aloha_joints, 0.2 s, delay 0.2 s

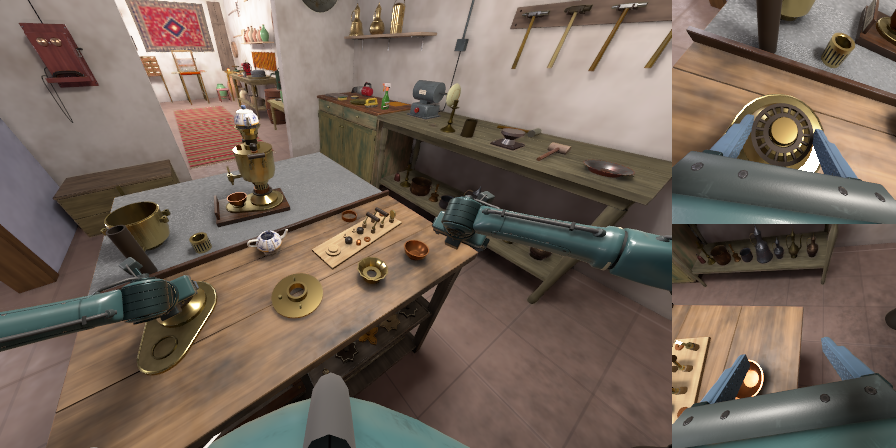R joints 79 51 -94 96 40 -80 -84, 579 -354 129, 50 -44 -75, -67 -74 0, 100. L joints 70 72 -101 118 23 -71 -75, 455 397 60, 55 39 -74, 59 -81 1, 81. Torso joints 399. Base. Head -1 38. Camera 116 -2 550, 79 -2 -62, -2 -100 0
[1.213, 1.255, -1.766, 2.061, 0.408, -1.234, -1.314, 0.74, 1.386, 0.894, -1.634, 1.675, 0.691, -1.399, -1.473, 0.91, 0.399, 0.000, 0.000, 0.000, -0.020, 0.665]

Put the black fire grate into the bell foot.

[1.210, 1.252, -1.767, 2.057, 0.404, -1.231, -1.311, 0.65, 1.386, 0.894, -1.634, 1.674, 0.691, -1.399, -1.473, 0.91, 0.399, 0.000, 0.000, 0.000, -0.028, 0.665]
